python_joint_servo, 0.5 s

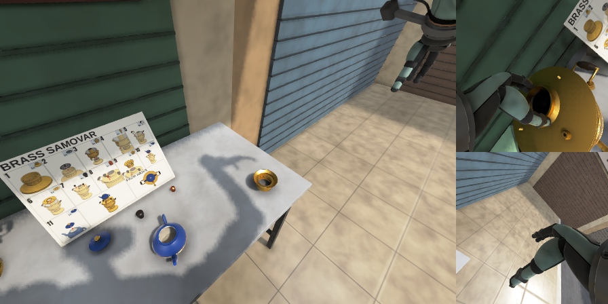R joints 130 87 -99 90 -143 122 -142, 520 -439 481, 1 0 -100, 50 -87 1, 81, tips 13 -10 103, 18 89 104, 3 90 105. L joints 58 125 -83 85 141 -37 -3, 357 696 278, 0 -1 -100, -91 -41 0, 60, tips 13 -1 105, 21 -74 105, 5 -74 105. Torso joints 220. Base. Camera 161 -8 630, 74 -9 -67, -10 -99 2
right.servo_j([2.264, 1.522, -1.731, 1.564, -2.502, 2.136, -2.473])
right.gripper.move(0.081)
right.move_thumb(0.013, -0.010, 0.103)
right.move_index(0.018, 0.089, 0.104)
right.move_middle(0.003, 0.090, 0.105)
left.servo_j([1.016, 2.180, -1.449, 1.487, 2.467, -0.638, -0.061])
left.gripper.move(0.060)
left.move_thumb(0.013, -0.001, 0.105)
left.move_index(0.021, -0.074, 0.105)
left.move_middle(0.005, -0.074, 0.105)
torso.move(0.220)
base.move(0.000, 0.000, 0.000)

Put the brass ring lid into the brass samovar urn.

right.servo_j([2.264, 1.523, -1.731, 1.565, -2.502, 2.136, -2.473])
left.servo_j([1.005, 2.144, -1.515, 1.505, 2.468, -0.526, -0.102])
left.gripper.move(0.046)
left.move_thumb(0.015, -0.037, 0.100)
left.move_index(0.018, -0.056, 0.104)
left.move_middle(0.005, -0.057, 0.102)
